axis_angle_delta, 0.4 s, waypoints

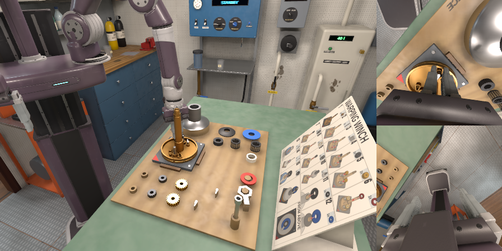R 344 -67 292, 0 0 -100, 0 -100 0, 94. L 271 414 60, 14 -4 -99, 22 98 0, 15. Base. Camera 910 112 548, -74 41 -53, 50 87 -3

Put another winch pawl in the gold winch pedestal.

right position: 0.0 0.0 0.0; rotation: 0.81 -0.59 -0.03 0.1
left position: 2.2 2.6 5.1; rotation: -0.01 0.65 -0.76 0.2; gripper: 2.2
base: 0.0 0.0 -0.1
